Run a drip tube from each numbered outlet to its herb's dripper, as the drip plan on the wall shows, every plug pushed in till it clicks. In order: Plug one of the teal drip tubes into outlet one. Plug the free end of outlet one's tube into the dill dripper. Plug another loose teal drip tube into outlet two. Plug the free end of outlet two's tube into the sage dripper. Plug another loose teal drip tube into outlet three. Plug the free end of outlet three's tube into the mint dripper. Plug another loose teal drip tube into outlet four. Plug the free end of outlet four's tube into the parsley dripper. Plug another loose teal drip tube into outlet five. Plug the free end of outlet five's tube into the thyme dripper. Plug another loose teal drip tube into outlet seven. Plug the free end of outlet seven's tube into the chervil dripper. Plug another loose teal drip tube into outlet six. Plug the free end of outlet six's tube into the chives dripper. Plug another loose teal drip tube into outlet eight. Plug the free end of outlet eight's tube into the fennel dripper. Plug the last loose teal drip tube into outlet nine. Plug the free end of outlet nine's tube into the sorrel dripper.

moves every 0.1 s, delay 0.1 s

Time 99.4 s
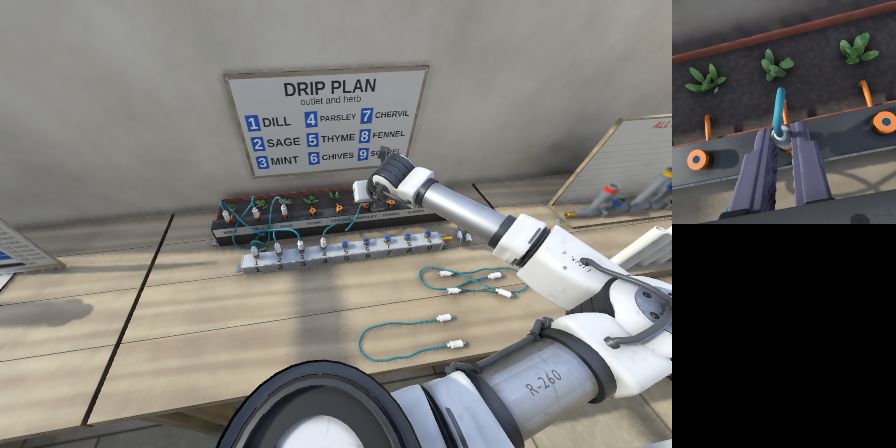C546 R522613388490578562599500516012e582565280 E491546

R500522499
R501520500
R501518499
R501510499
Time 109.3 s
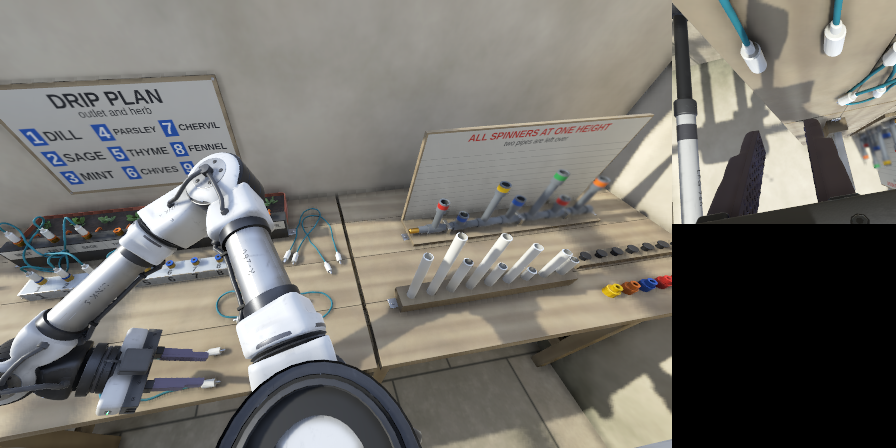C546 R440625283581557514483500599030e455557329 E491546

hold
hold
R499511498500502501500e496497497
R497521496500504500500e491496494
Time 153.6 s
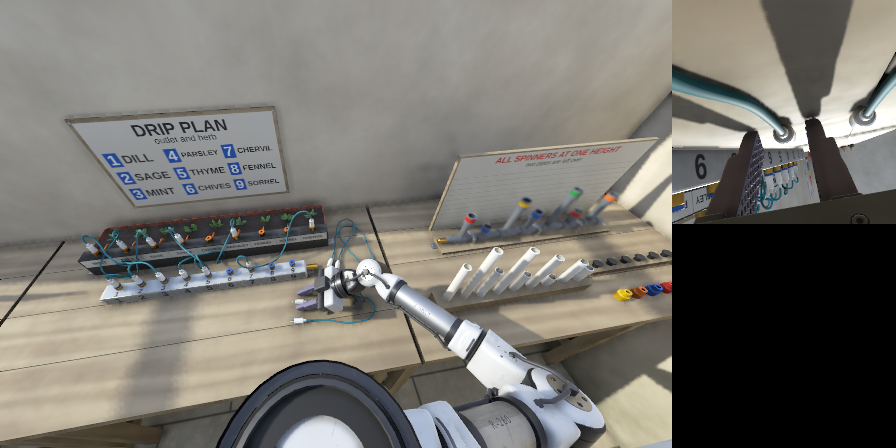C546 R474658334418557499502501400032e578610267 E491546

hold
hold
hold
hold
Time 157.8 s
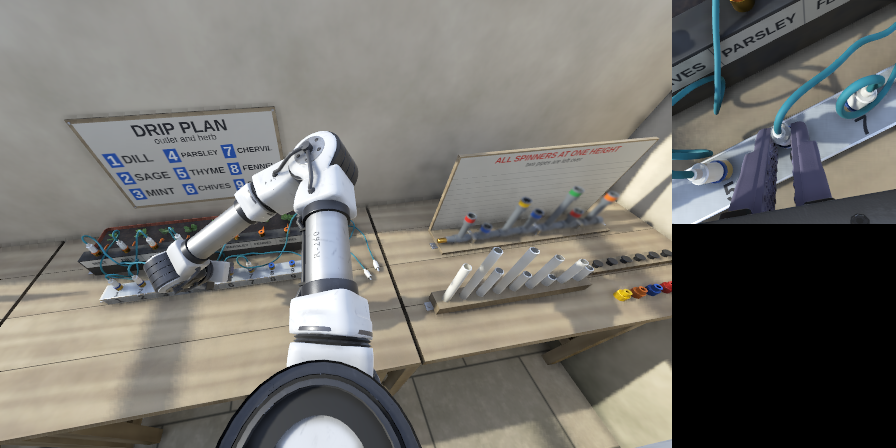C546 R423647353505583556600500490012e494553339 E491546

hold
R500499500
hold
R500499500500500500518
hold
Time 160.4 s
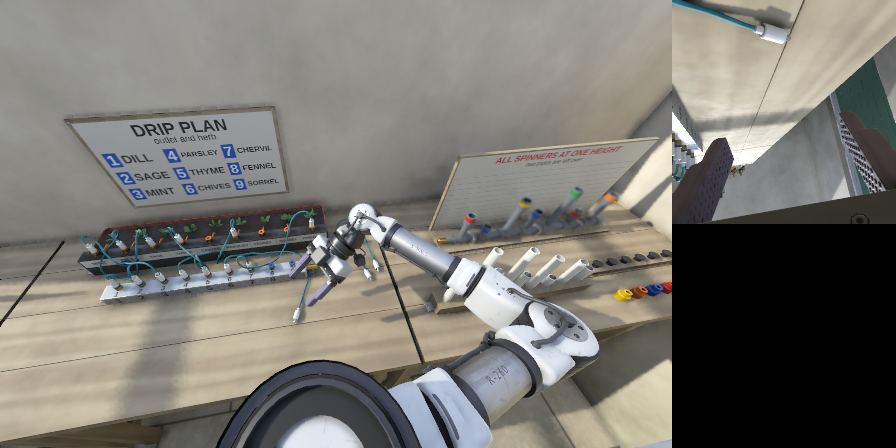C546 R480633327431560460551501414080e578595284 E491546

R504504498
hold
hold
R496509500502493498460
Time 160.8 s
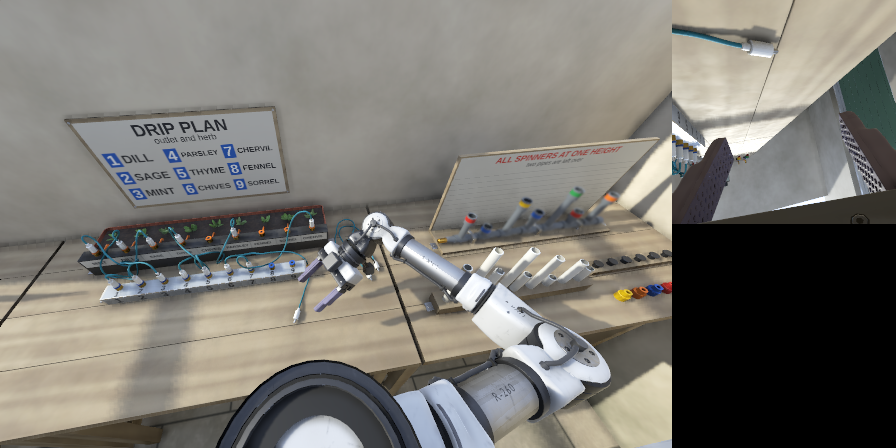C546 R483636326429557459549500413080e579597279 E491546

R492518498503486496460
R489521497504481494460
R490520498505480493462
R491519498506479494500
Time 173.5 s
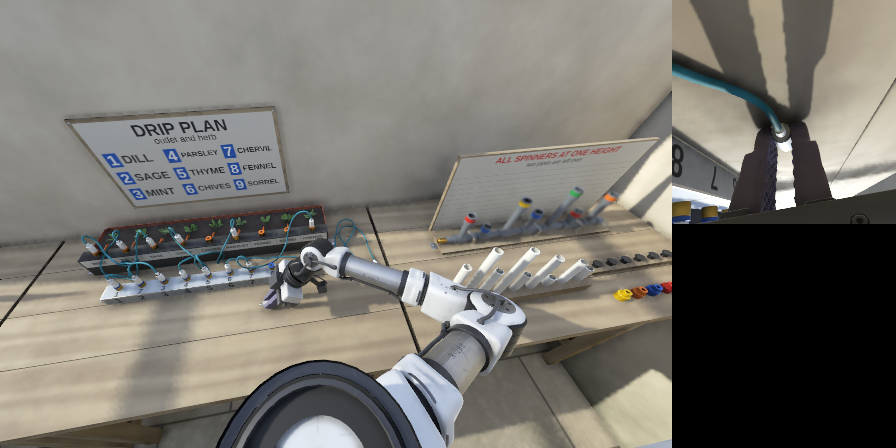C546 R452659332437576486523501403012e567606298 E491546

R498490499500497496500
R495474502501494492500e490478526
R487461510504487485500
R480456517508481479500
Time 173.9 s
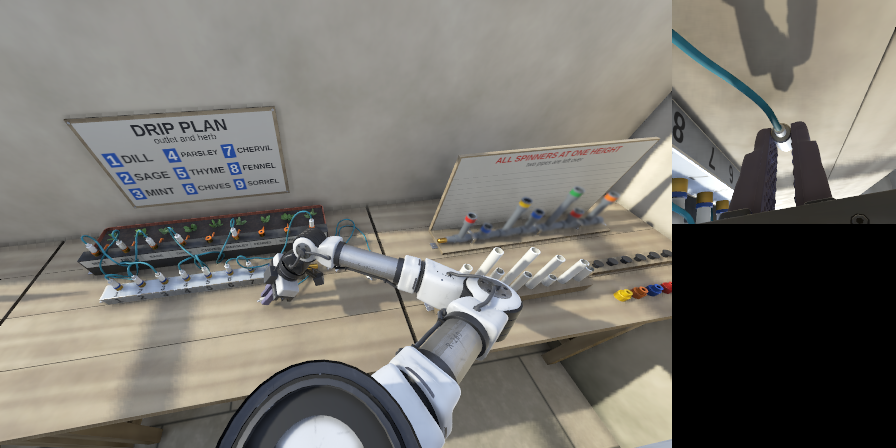C546 R451652333444581483529500404012e565601303 E491546

R473455522512477475500
R469456523516475473500
R463458523519473474500
R460462526523471475500
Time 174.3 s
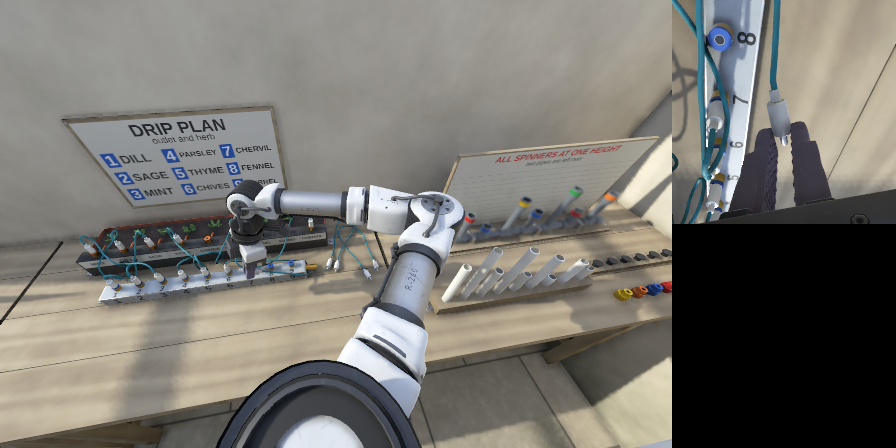C546 R441634343485598488559499419001e541575329 E491546

R462475531526472477500
R471486526521479484500
R486494513511490492500
R498499504
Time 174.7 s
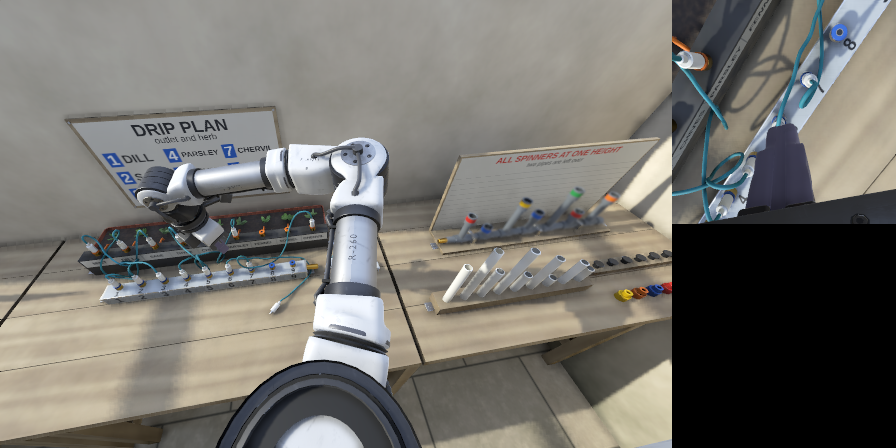C546 R427625354513597519583500444000e509555338 E491546

hold
hold
hold
R511505492494504504540
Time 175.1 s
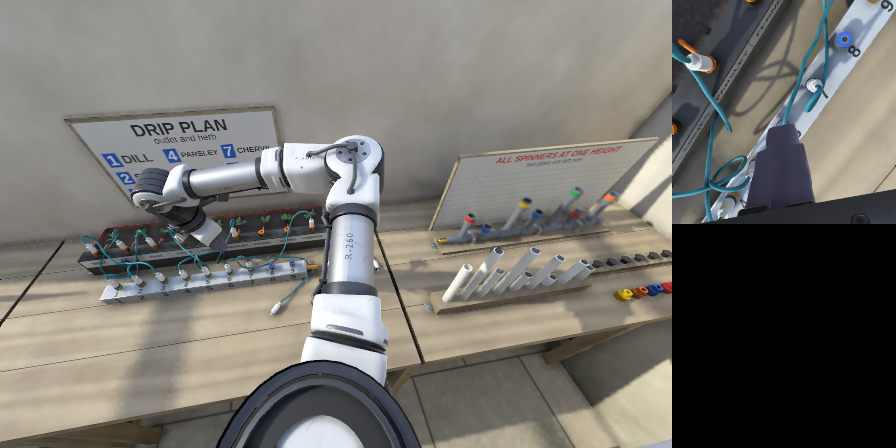C546 R427625354513597520583500445000e507554338 E491546

R524511484488509509540
R534517478481515516540
R538519473476519521540
R539521471475521525540
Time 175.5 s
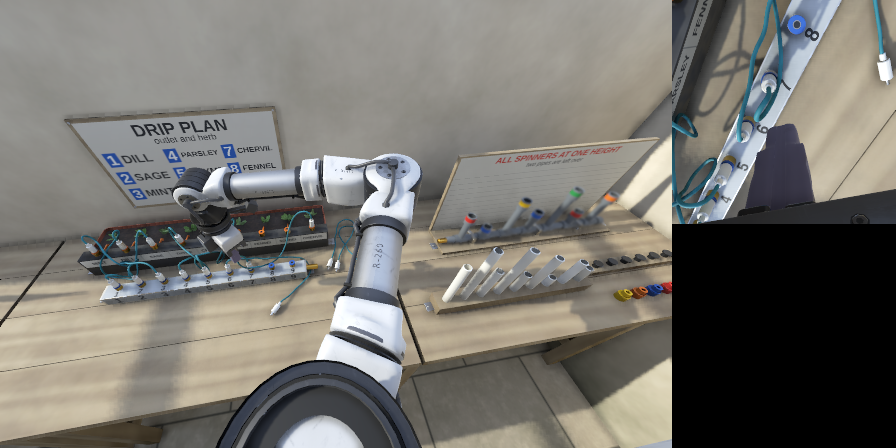C546 R438630347498600499573501432005e522561336 E491546

R538521471476521527540
R536523472480520528532
R534525474484518526500
R524525481489513518500
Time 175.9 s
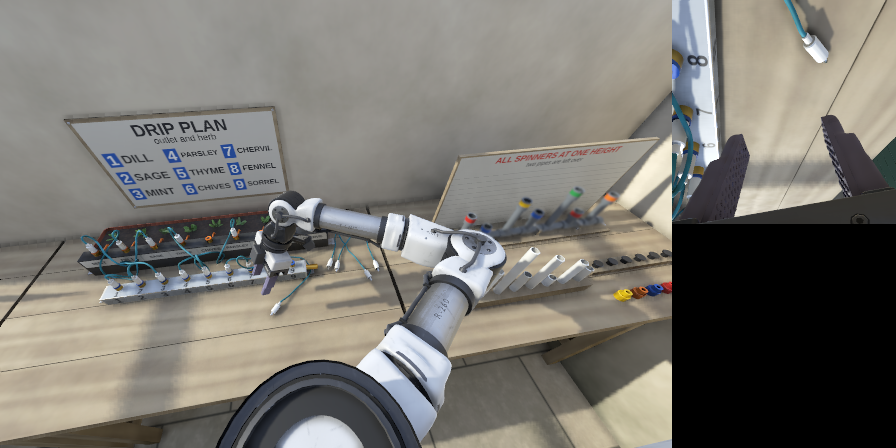C546 R453640334455586475550501413058e557586316 E491546

R512523490494507510500
R504515496498502504500
R502506499
hold
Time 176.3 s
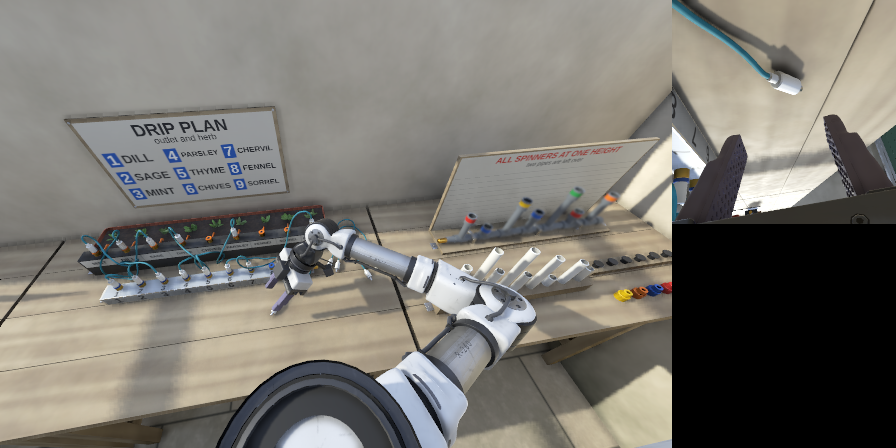C546 R458647330441577474541500409058e568601299 E491546

hold
R501510497501492497474
R502520495502484495500
R501525495503483495500
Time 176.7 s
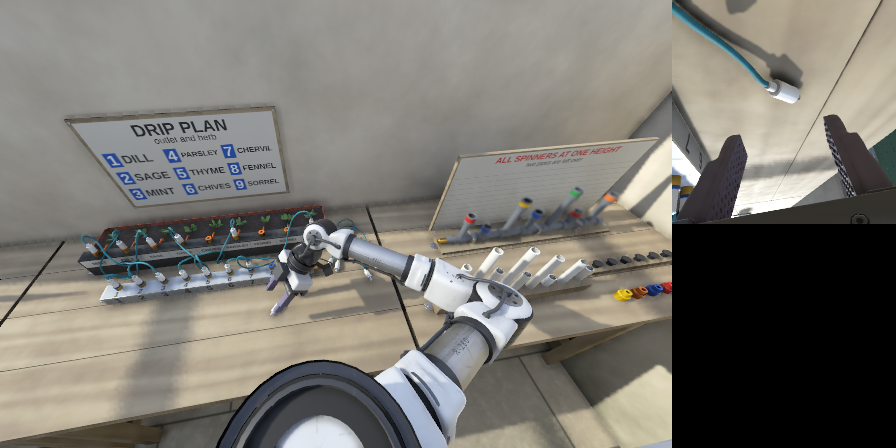C546 R458650329446578470548500413058e568601300 E491546

R501525496502486496500
R501518498502492497500
R501511499501497499460
R500505500500500500468
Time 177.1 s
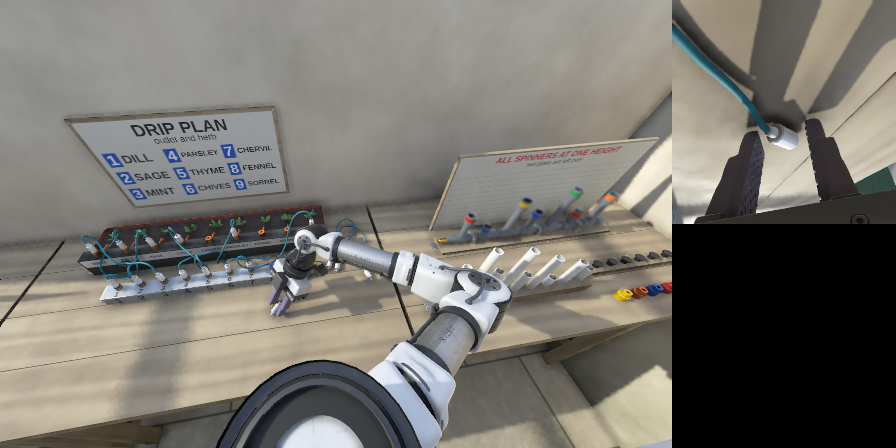C546 R459659328455582464562500422025e563601306 E491546

hold
hold
hold
hold
R507494500500491499500
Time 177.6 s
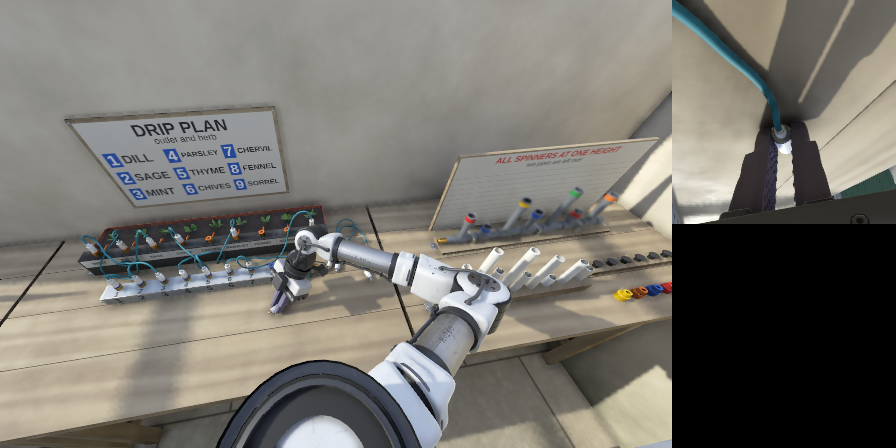C546 R459659328455582464562500422012e563602306 E491546

R515486501500482499500
R525482502500474500500
R536485502499469500500
R542490503499468500500
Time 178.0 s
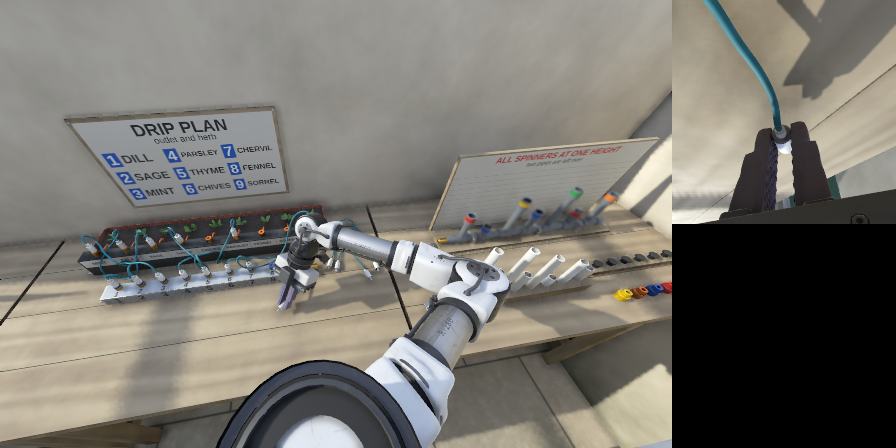C546 R467654329467582453582500443012e562598309 E491546

R544495504500469500500
R544497507500470500500
R544497511500471500500e498480507
R542497516500472500500e496467511
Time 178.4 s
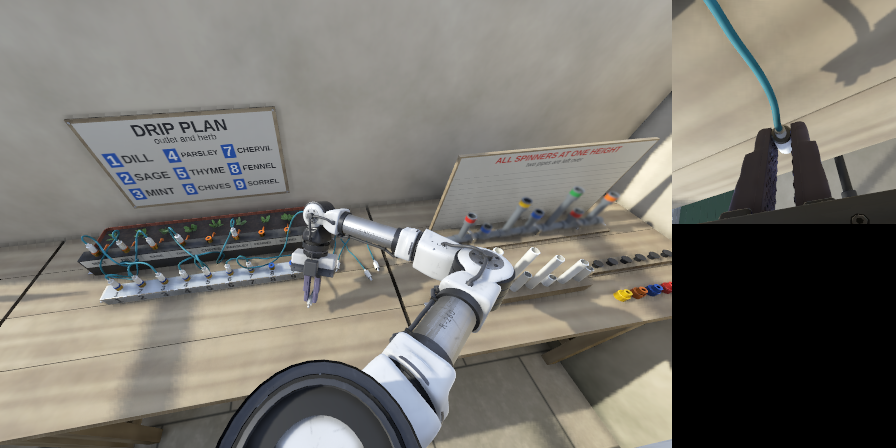C546 R485652331491582443599500485012e562591311 E491546

R540498519500473500500e493461513
R537497523500475500500e490465514
R534497527500477500500e489468512
R529496531500480500500e488478511
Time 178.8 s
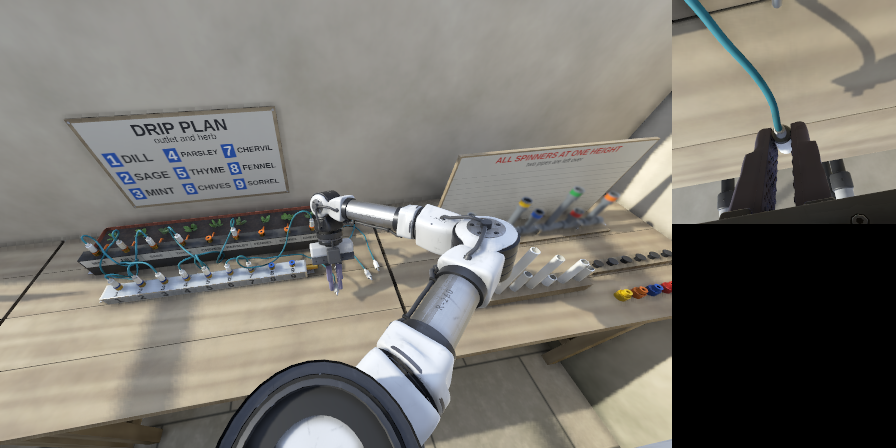C546 R502650340513582444597500523012e559576316 E491546

R523495535501483500500
R517496537503486501500
R511492537507490503500
R498484530517496508500
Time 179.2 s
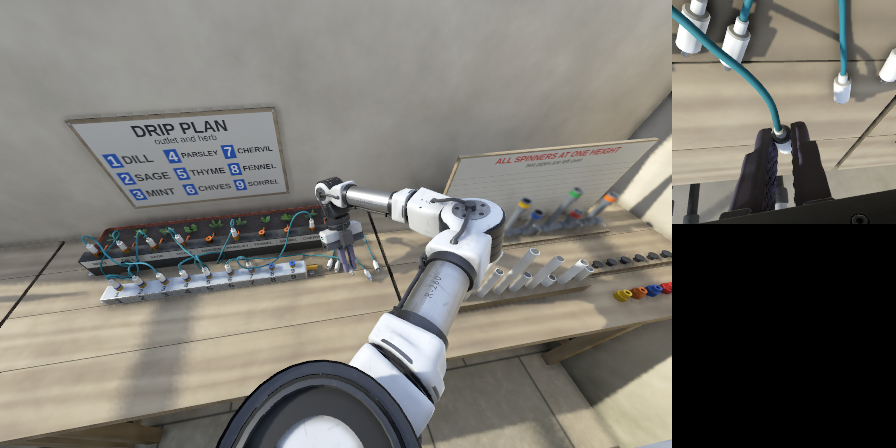C546 R512649355525583450589500545012e554571321 E491546

R485477520527501513500
R475473510533505516500
R471473504533508517500
R475477501528508514500
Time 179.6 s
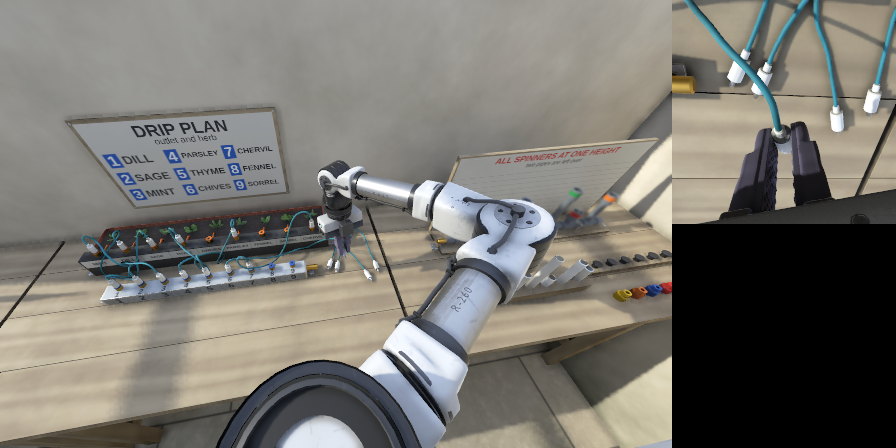C546 R505639362508599487590499543012e562565312 E491546

R481484500521506510500
R489492500512503506500
hold
hold
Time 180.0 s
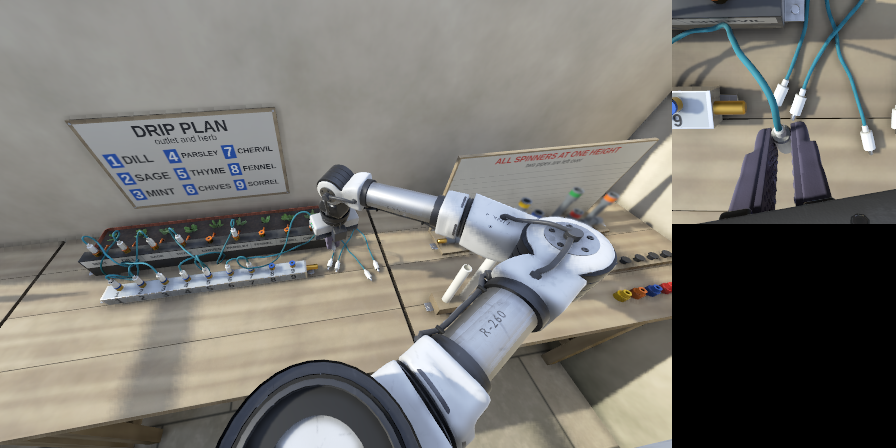C546 R498633363495599513593500537012e571563301 E491546

hold
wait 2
R499501499
hold
hold
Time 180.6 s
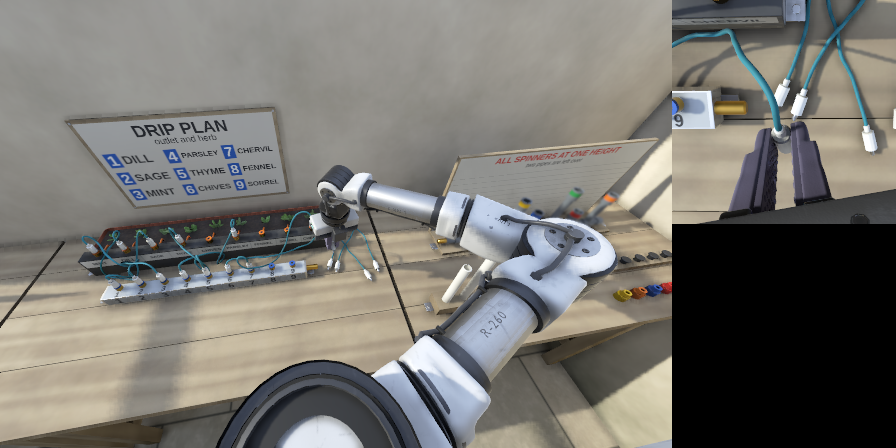C546 R498633362495599513593500536012e571564301 E491546

hold
R490490501
R477480503
R461478505
R449482507502501500500
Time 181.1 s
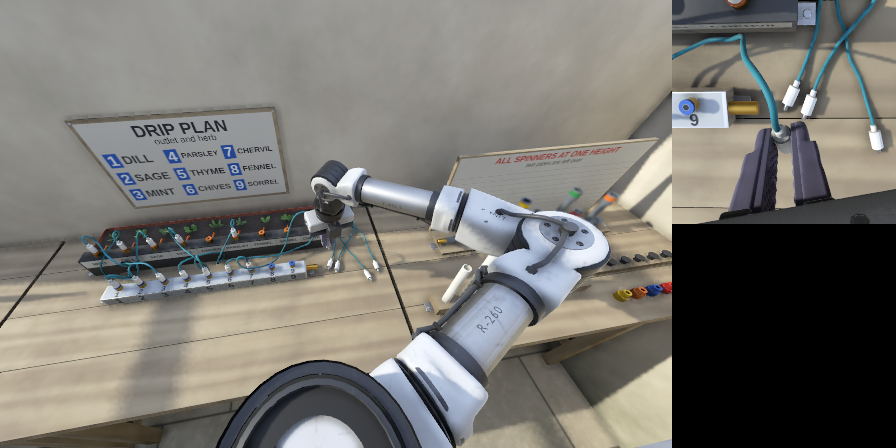C546 R493629363495599513593500536012e568561304 E491546

R442490507507504502500
R440496507512507504500
R440499507515509505500
R440500508517510505500e461500529
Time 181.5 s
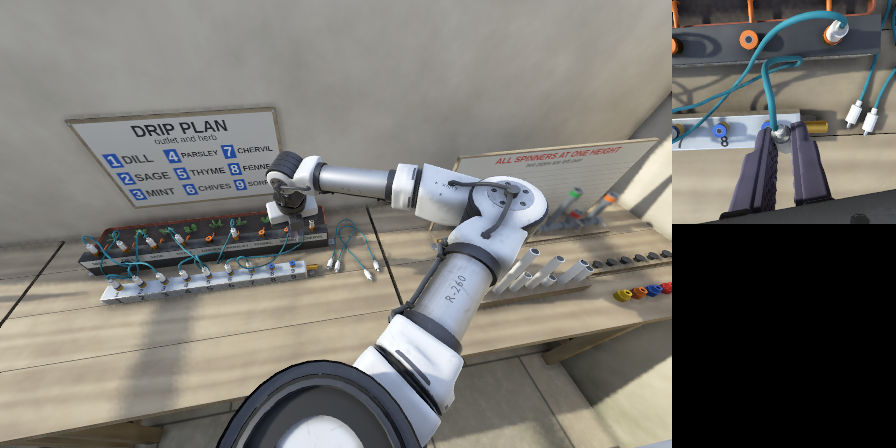C546 R470624366494597522595499531012e555558318 E491546

R441500508518511504500e455502530
R441500507519512504500e447502530
R441500507520512503500e440502529
R442500507520511503500
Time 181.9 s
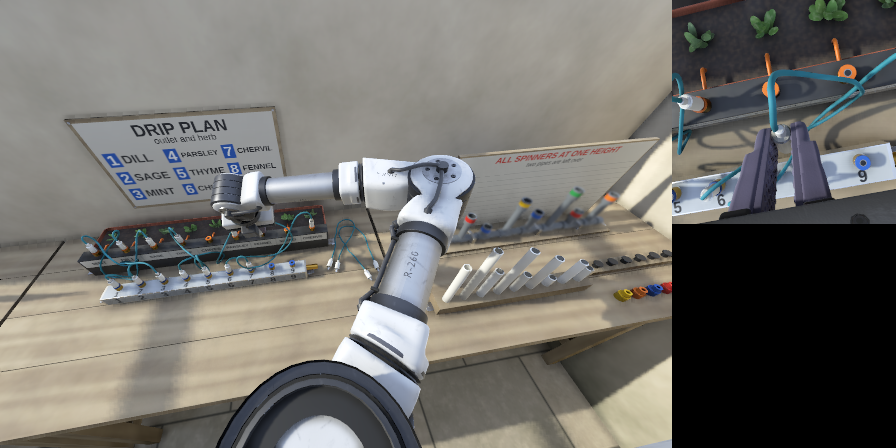C546 R444624369494588547599499515012e535557330 E491546

R442500507519511502500
R443501507518511501500
R443502507517509500500
R448505506515508499500e431516502
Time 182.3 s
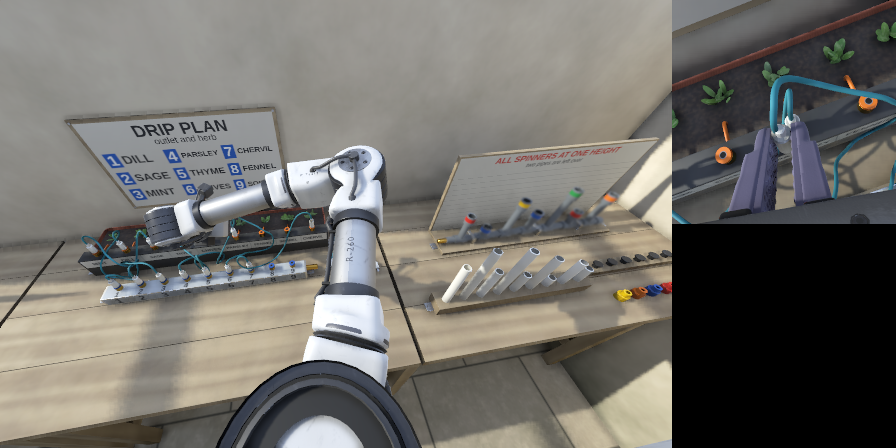C546 R422624372500574568600500501012e505559339 E491546

R468514504510506499500e453517499
R489523502505503499500e477516499
R500517501502501500500
hold
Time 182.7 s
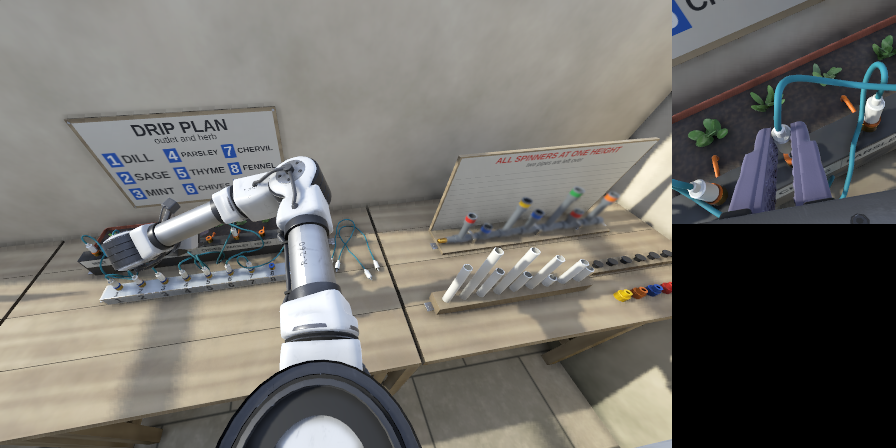C546 R405629375508560580600499490012e484565339 E491546

R500501500
hold
hold
hold
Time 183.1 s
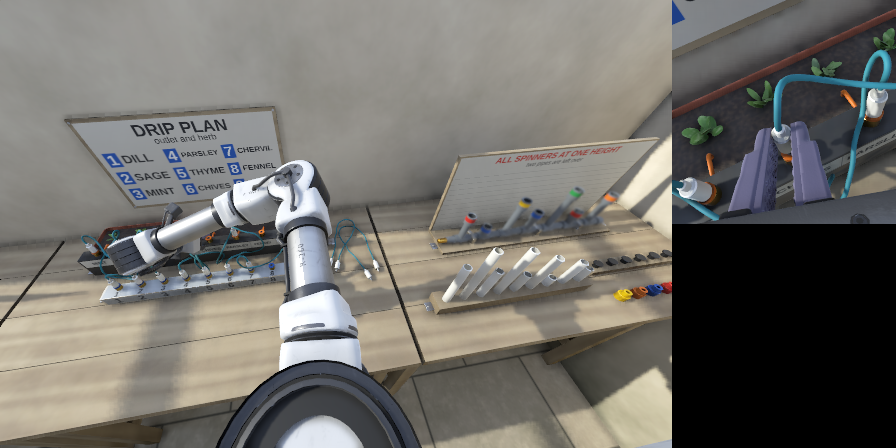C546 R405631375508559580600500490012e483566340 E491546

hold
hold
hold
hold
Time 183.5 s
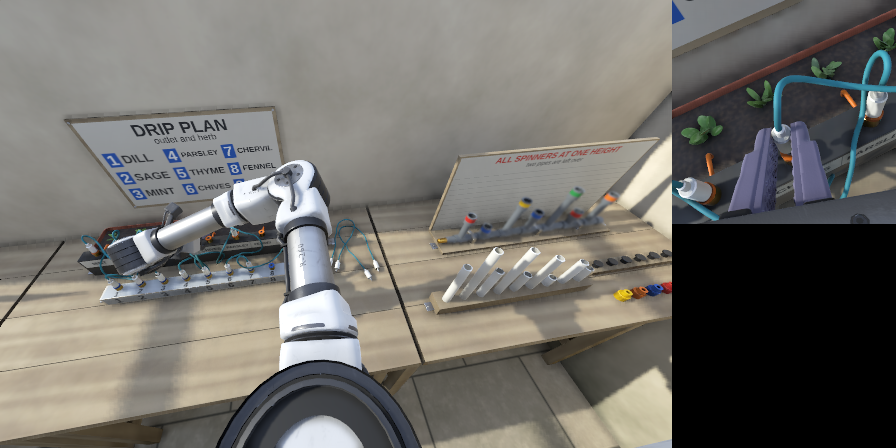C546 R405631375508559580600500490012e483566340 E491546

hold
hold
hold
R500502500497500500500
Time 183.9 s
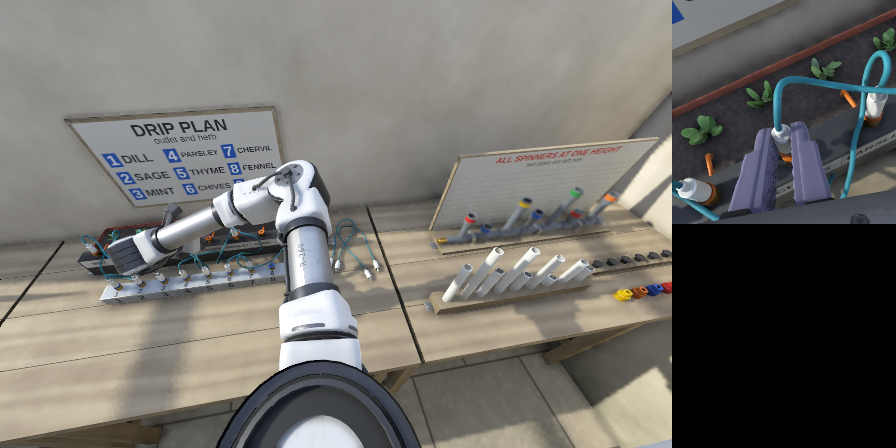C546 R405631375508559580600500490012e483566340 E491546

R500503500494500501500
R501505501495500501500
R501507501
R500512500
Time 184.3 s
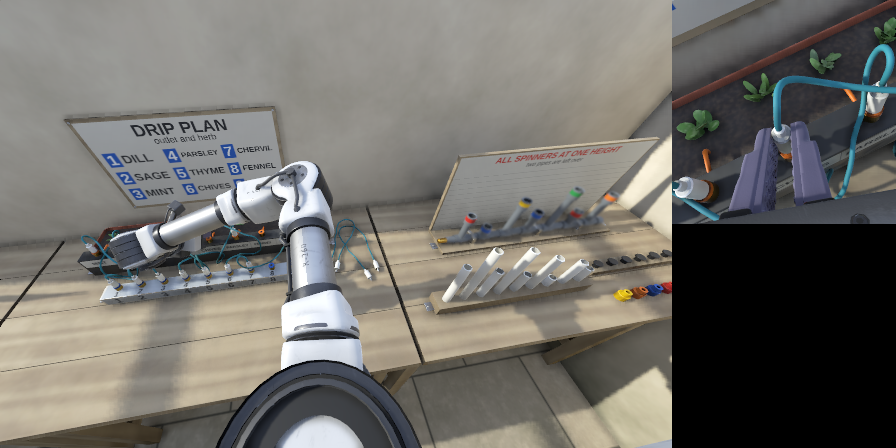C546 R405633375508564576600500490012e484567340 E491546

R500515499
R500520499
R500524500
R500523500
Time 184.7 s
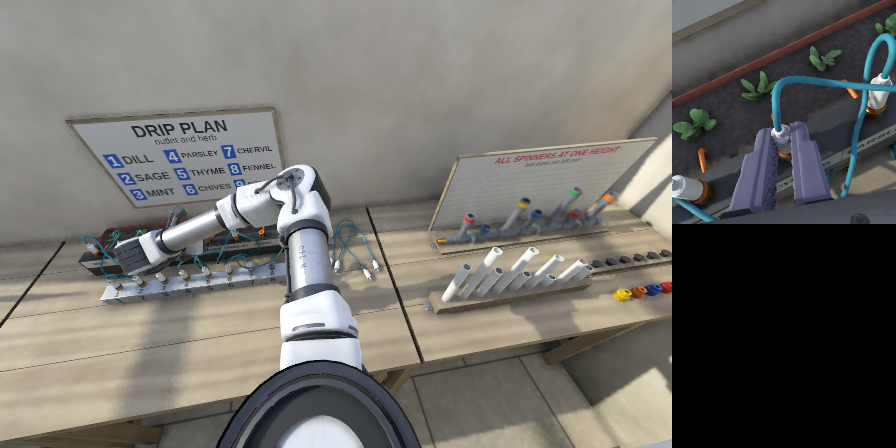C546 R404636376507562578599501490012e483569340 E491546

R500519499
R501510499
R501502499
R501500499
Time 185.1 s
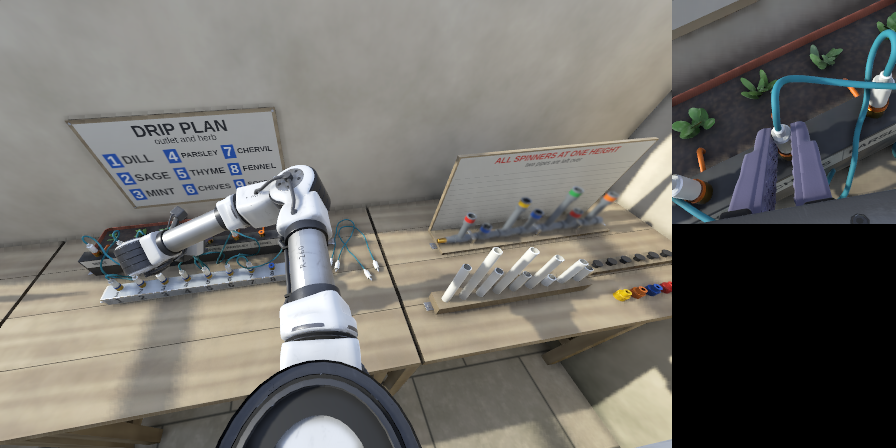C546 R405635375507562578600501490012e483569340 E491546

hold
hold
R500499499499500499518
hold
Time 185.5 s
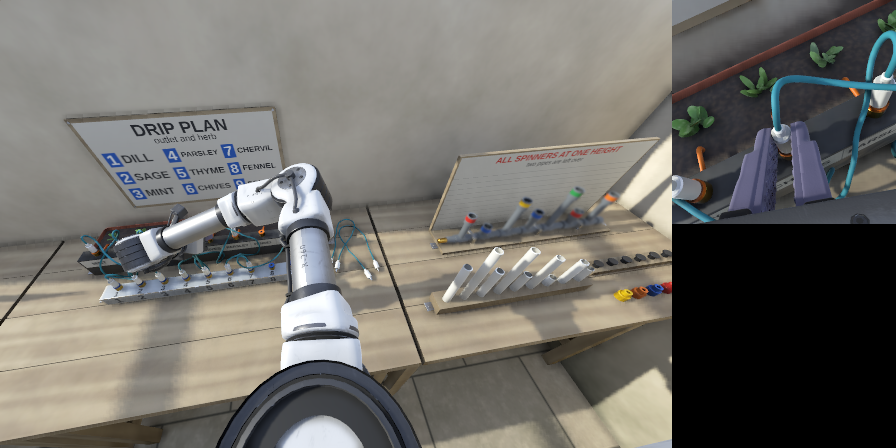C546 R405635375507564577600500490012e484568340 E491546

hold
hold
hold
hold
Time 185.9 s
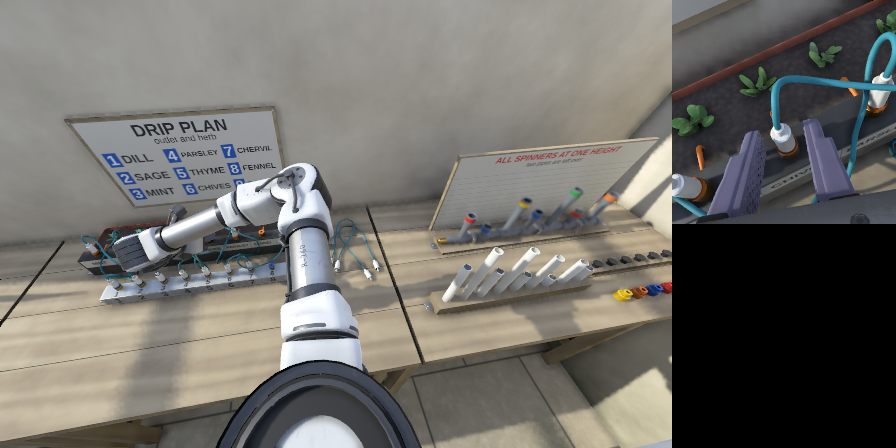C546 R405635375508564576600500490030e484568340 E491546

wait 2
R501489490500500500510
R505477482
R519468483496500501500e525484501
R536468490492501501500
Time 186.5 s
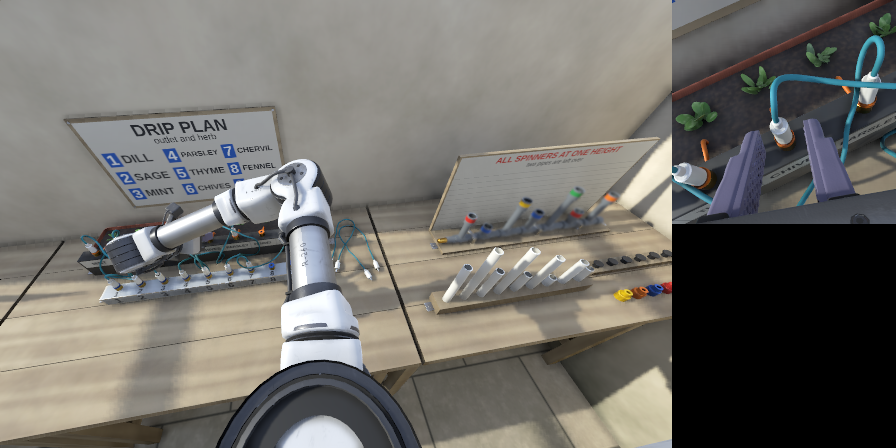C546 R405630371508564576600500490030e485565340 E491546

R550477495489501501500
R558489497487501501500
R561496497485501501500
R562500497484502501500e570500485
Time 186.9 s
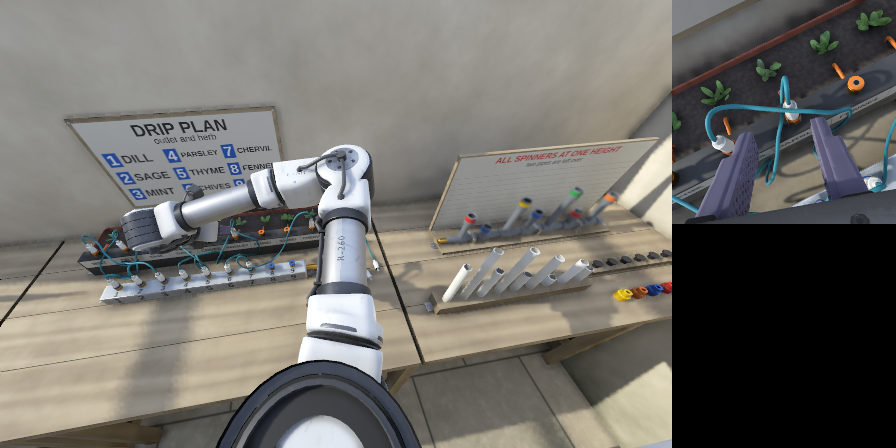C546 R425621368507575566599500490040e507558339 E491546

R562501498484502502500e567505480
R562501498483501502500e564506475
R561501497483501502500e560506471
R561502497483501502500e553508469
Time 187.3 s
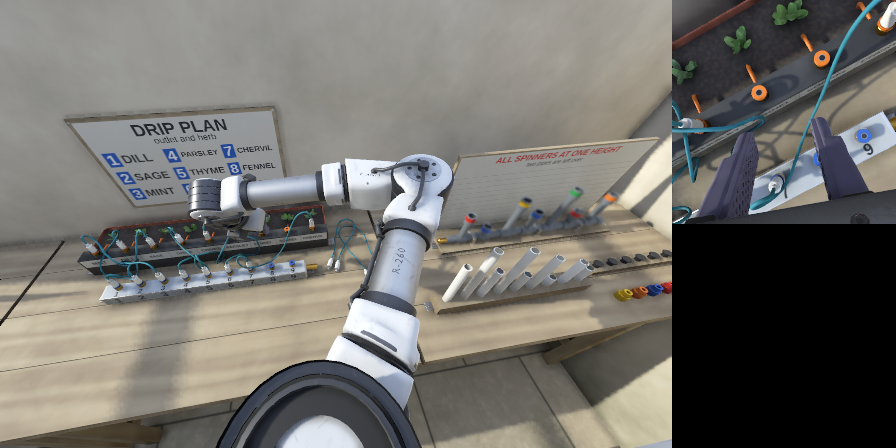C546 R451620366506588546599500488040e536559331 E491546

R560506497483502502500
R559511497483502502500
R557519497484501502500
R554527497486501502500
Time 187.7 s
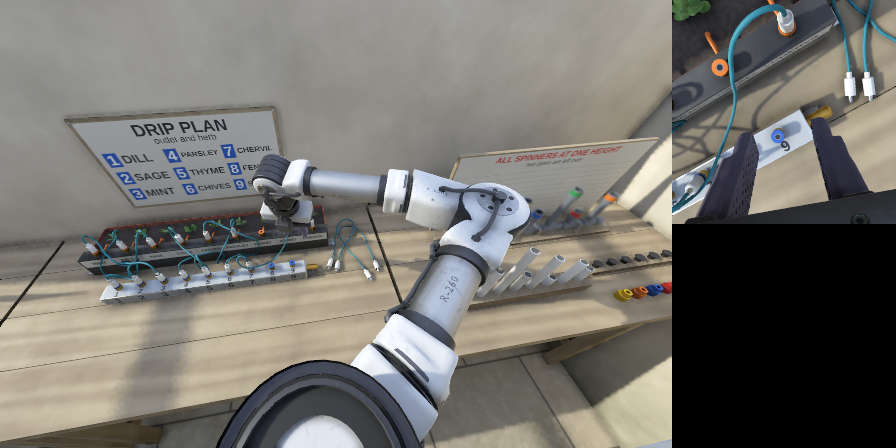C546 R477623365503597523599500486040e557563317 E491546

R549535498487501501500
R542540498488501501500
R528537498492501501500
R515529499496500500500
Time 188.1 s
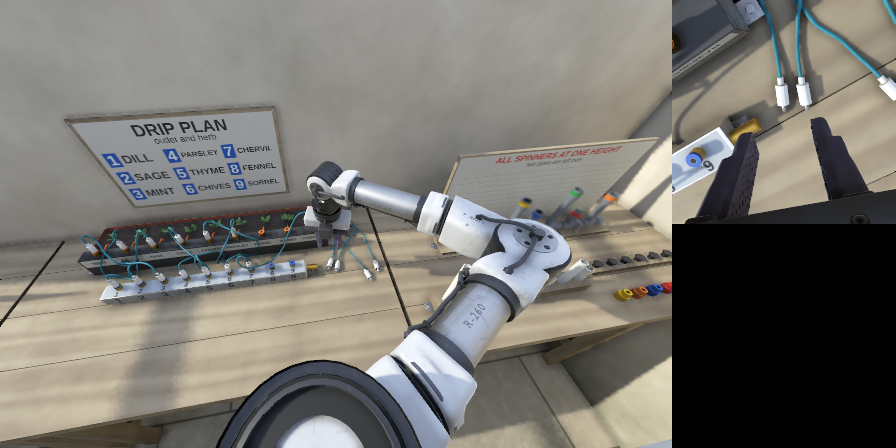C546 R498637363501600503599500485040e568572307 E491546

R505516500
R501506500
R500501500500501500500
R500500500
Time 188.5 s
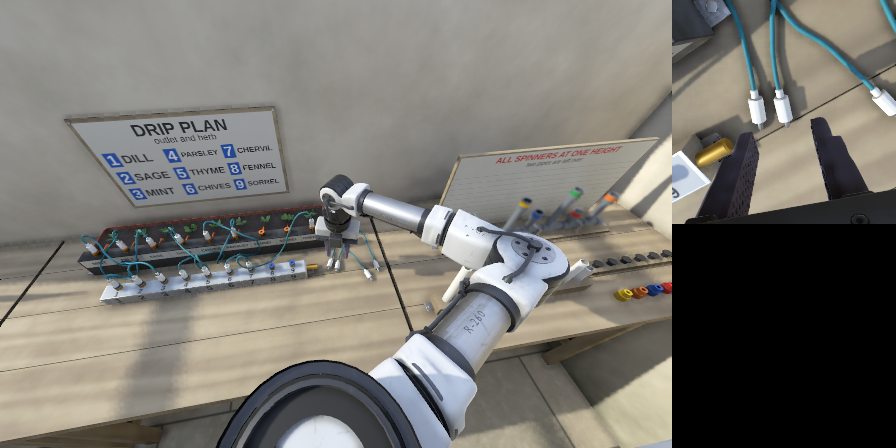C546 R502645363500600500599499485040e569576305 E491546

R500501500500500500481
R500509499
R501519498
R501523498500501500500e501514498
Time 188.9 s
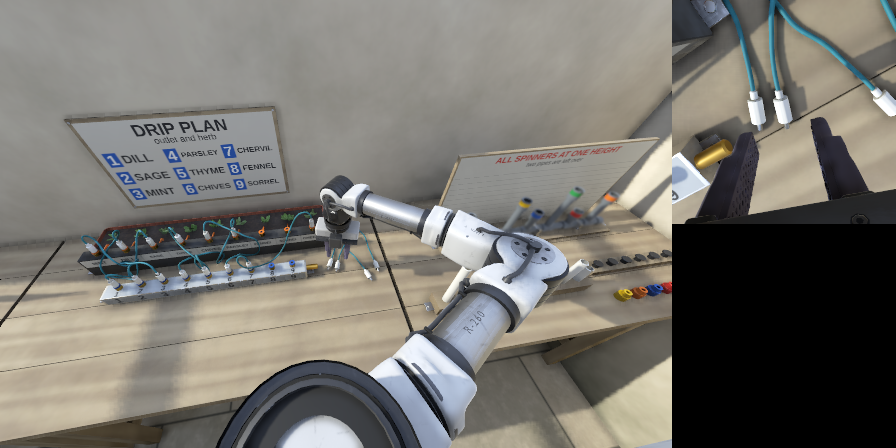C546 R502647363500600500599500484040e569576305 E491546

R501523499e499517499
R501524499e499515499
R501522500
R500514500
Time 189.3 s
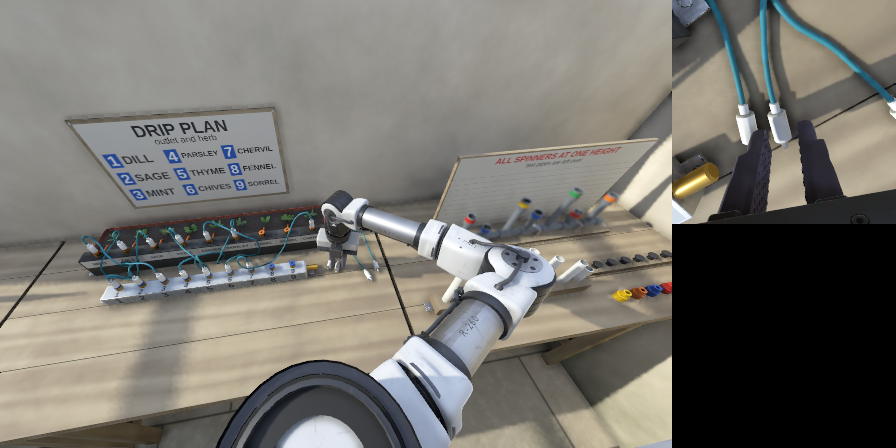C546 R502657362500600500599500483021e568583305 E491546

hold
hold
R500500499500500500479
hold
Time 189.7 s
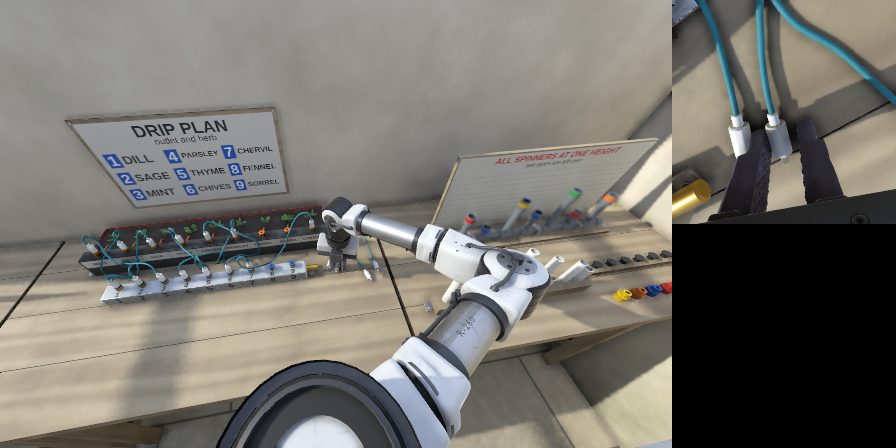C546 R502661362500600500599500483021e568585305 E491546

R500500500
hold
hold
hold
R506492490500499500500
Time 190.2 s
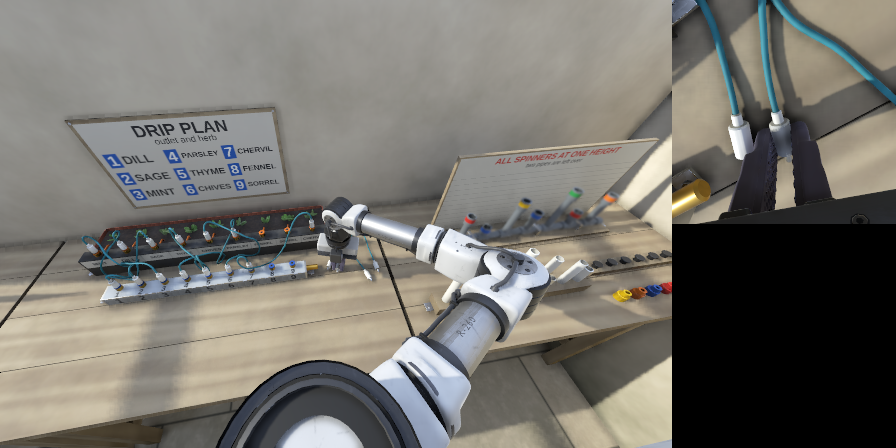C546 R502661362500600500599500483012e568585305 E491546

R512485477500496500500
R520487463500483500500
R523496456500471500500
R520507463499474500500
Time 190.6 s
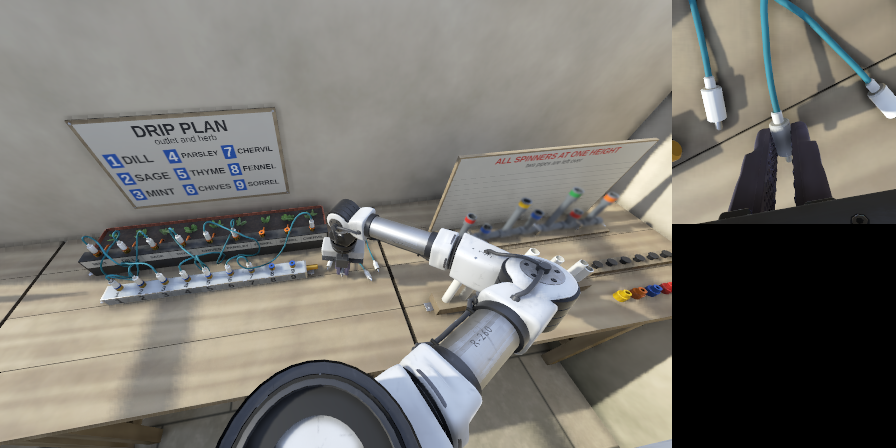C546 R507656353500600500600500494012e574581297 E491546

R513513475499485500500
R507512487499494500500
R502506496500498500520
hold
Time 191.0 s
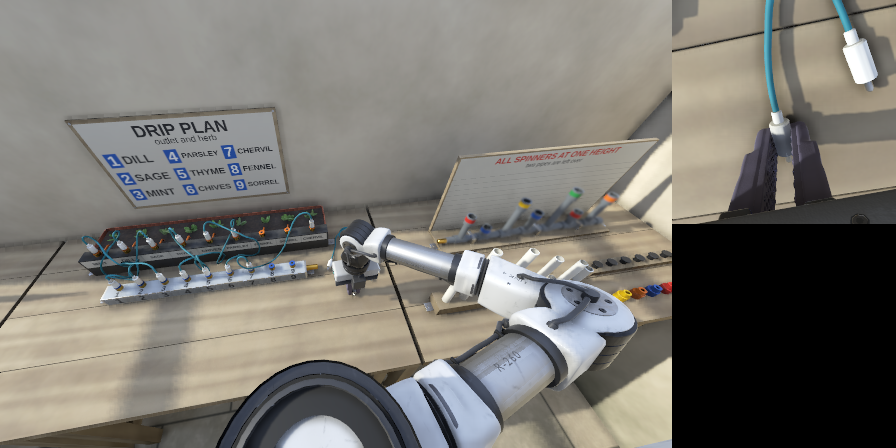C546 R513660341500600500598500520012e580579287 E491546

hold
hold
hold
hold
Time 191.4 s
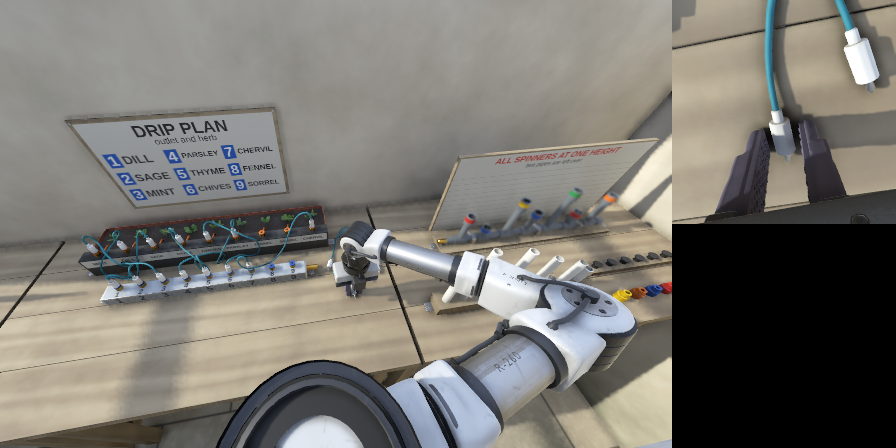C546 R513661341501600500598500521031e579580287 E491546

hold
hold
R500490500498500500500e500497501
R500480500493500499500e497493508
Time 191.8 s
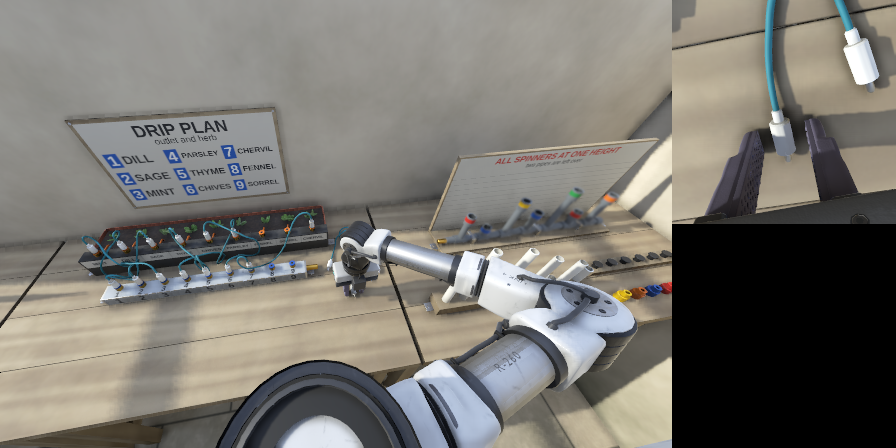C546 R513660341500600499598500521032e579579287 E491546

R500481500482500496500
R500486500470500493500
R499490500464500493500
R498490500463500493500e461496553
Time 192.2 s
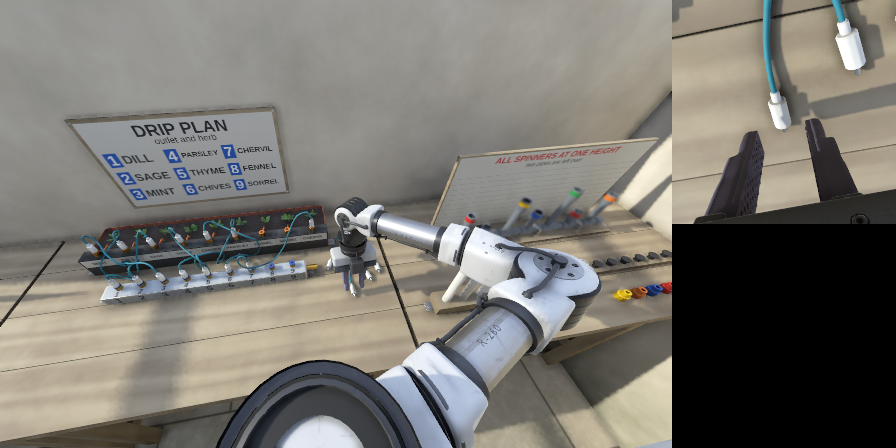C546 R513653341507595468598500521032e574575298 E491546

R499490500464500492500
R499489502466500492500
R498492504474500494500
R498494506483500496500
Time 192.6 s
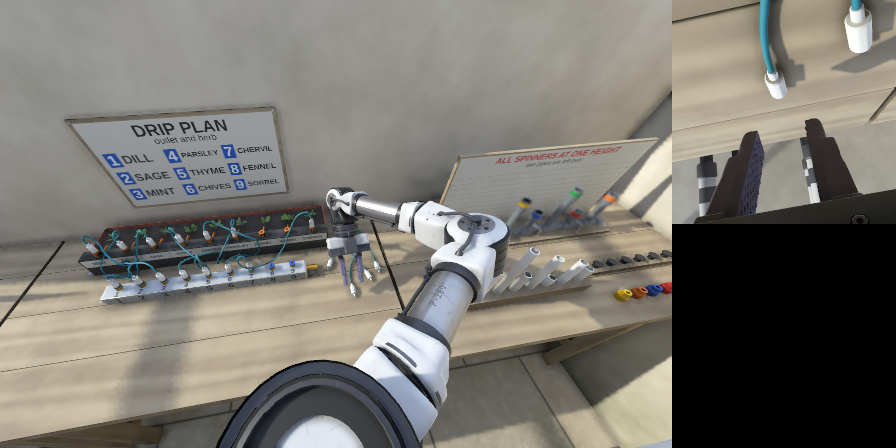C546 R513648342515566426598500520032e557577318 E491546

R499496504492500498500
hold
hold
Re490468508
